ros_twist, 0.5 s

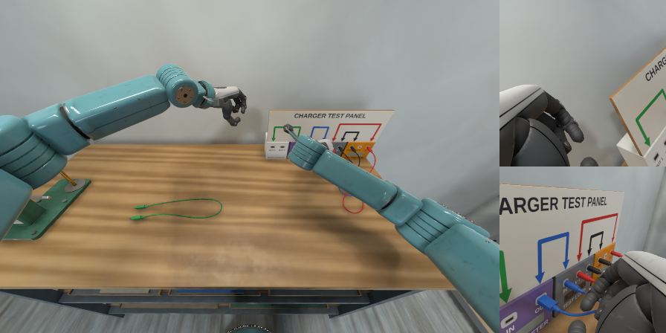R 642 -217 96, 61 6 -79, 28 -95 14, 6, tips 18 32 107, 18 62 108, 6 43 72. L 671 27 219, 20 -39 -90, -85 39 -36, 11, tips 17 -28 107, 18 -65 108, 6 -44 74. Base. Head 0 43. Camera 169 0 472, 73 0 -68, 0 -100 0

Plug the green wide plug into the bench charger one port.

right_twist: {linear: {x: -0.116, y: 0.178, z: -0.004}, angular: {x: 0.06, y: 0.06, z: 0.71}}
right_gripper: {position: 0.006}
right_thumb: {thumb_x: 0.000, thumb_y: 0.000, thumb_z: 0.000}
right_index: {index_x: 0.000, index_y: 0.000, index_z: 0.000}
right_middle: {middle_x: 0.001, middle_y: 0.000, middle_z: 0.003}
left_twist: {linear: {x: 0.000, y: 0.000, z: 0.000}, angular: {x: 0.00, y: 0.00, z: 0.00}}
left_gripper: {position: 0.011}
left_thumb: {thumb_x: 0.000, thumb_y: 0.000, thumb_z: 0.000}
left_index: {index_x: 0.000, index_y: 0.000, index_z: 0.000}
left_middle: {middle_x: 0.000, middle_y: 0.000, middle_z: 0.000}
cmd_vel: {linear: {x: 0.000, y: 0.000}, angular: {z: 0.000}}
head: {pan: 0.00, tilt: 0.00}
